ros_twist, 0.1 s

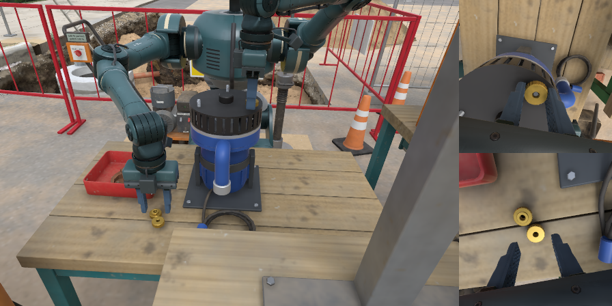R 600 -159 780, 0 -1 -100, -5 100 -1, 44. L 469 55 1003, 0 -1 -100, 100 -8 0, 29. Base. Camera 1110 24 1260, -85 -2 -53, -4 100 3

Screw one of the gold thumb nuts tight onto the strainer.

right_twist: {linear: {x: 0.000, y: 0.000, z: 0.000}, angular: {x: 0.00, y: 0.00, z: 0.00}}
right_gripper: {position: 0.044}
left_twist: {linear: {x: 0.000, y: 0.000, z: 0.000}, angular: {x: 0.02, y: -0.02, z: -2.21}}
left_gripper: {position: 0.000}
cmd_vel: {linear: {x: 0.000, y: 0.000}, angular: {z: 0.00}}
